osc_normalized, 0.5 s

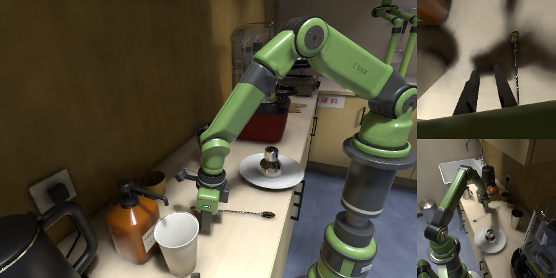R 379 334 11, 13 4 -99, 33 -94 0, 30. Camera 158 698 462, 43 -79 -43, -89 -46 -6

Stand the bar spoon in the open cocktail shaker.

[0.190, -0.290, -0.055, 0.005, -0.002, -0.073, 0.42]
